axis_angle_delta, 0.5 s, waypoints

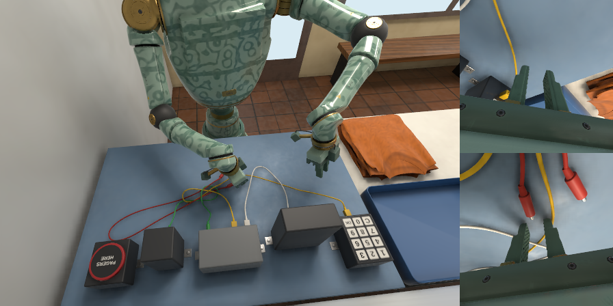R 461 -57 15, -8 32 -94, -98 -21 1, 23. L 553 200 85, 26 15 -95, -48 88 1, 23. Base. Camera 830 -195 709, -57 16 -80, 29 96 -2

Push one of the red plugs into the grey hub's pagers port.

right position: 1.1 -4.4 -0.1; rotation: -0.29 -0.57 -0.77 0.1; gripper: 2.3
left position: 0.0 0.0 0.0
base: 0.0 0.0 0.0
